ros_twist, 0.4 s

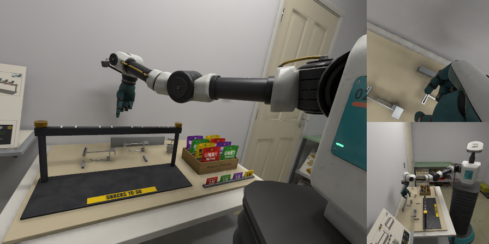R 591 -515 1051, -5 50 -87, 36 -80 -48, 19, tips 15 22 124, 16 70 125, 6 43 74, -9 40 65, -21 39 59. Base. Camera 292 193 1230, 2 -97 -24, -99 -5 14

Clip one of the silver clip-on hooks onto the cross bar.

twist: {linear: {x: -0.036, y: -0.062, z: -0.035}, angular: {x: 0.04, y: -0.25, z: 0.66}}
gripper: {position: 0.020}
thumb: {thumb_x: -0.002, thumb_y: -0.012, thumb_z: 0.003}
index: {index_x: -0.002, index_y: 0.016, index_z: 0.004}
middle: {middle_x: 0.000, middle_y: 0.000, middle_z: 0.000}
ring: {ring_x: 0.000, ring_y: 0.000, ring_z: 0.005}
little: {little_x: 0.000, little_y: 0.000, little_z: 0.003}
cmd_vel: {linear: {x: 0.000, y: 0.000}, angular: {z: 0.000}}
